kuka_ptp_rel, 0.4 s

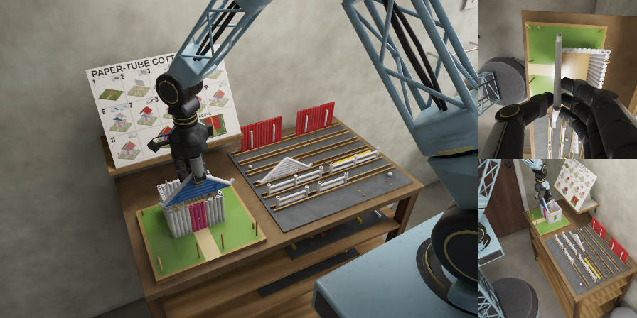R joints -17 34 10 106 -9 41 36, 641 270 234, -1 -1 -100, 100 -7 -1, 6, tips 0 -17 175, 30 13 178, 0 13 178, -30 13 178. Torso joints 605. Base. Camera -77 489 870, 70 -35 -62, -47 -88 -3

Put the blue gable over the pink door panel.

PTP_REL {A1 -0.59, A2 0.70, A3 -0.15, A4 -0.09, A5 -0.17, A6 -0.62, A7 0.59}
GRIP(0.0)
